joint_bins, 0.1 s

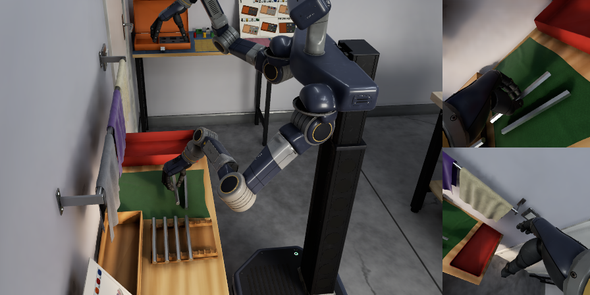R joints 53 99 -31 81 70 -116 18, 485 -343 492, 0 0 -100, 100 0 0, 96, tips 15 -12 123, 21 106 124, 4 106 125, -13 107 122, -28 104 102. L joints 16 55 -90 90 20 -78 74, 495 -21 45, 1 0 -100, -100 7 0, 8, tips 16 -35 124, 21 -59 125, 4 -57 126, -13 -54 121, -27 -54 109. Torso joints 594. Base. Camera 492 1303 1057, -11 -83 -54, -99 12 1

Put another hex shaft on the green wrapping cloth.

128 128 128 128 128 128 128 255 128 128 128 128 128 128 128 128 128 128 128 128 128 128 128 128 127 127 127 126 129 129 0 128 128 128 128 128 128 128 128 128 128 128 128 128 128 128 128 128 128 128
